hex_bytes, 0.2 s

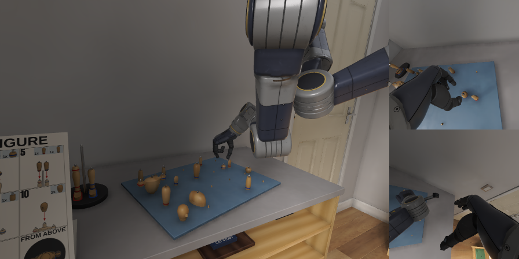R 324 26 835, 0 100 0, -19 0 98, 96, tips 15 -12 123, 21 106 124, 4 106 125, -13 107 122, -28 104 102. L 138 321 897, 9 99 12, 95 -5 -31, 19, tips 15 -23 125, 15 -70 126, 6 -44 74, -10 -41 66, -21 -39 60. Base. Camera 394, 1 22 97, 100 -4 0

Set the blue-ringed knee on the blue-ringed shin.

80080080080080080000080080080080080080080080080080080080080080080082C83A846800800800CEC800800800800800800800800800800800800800800800800800800
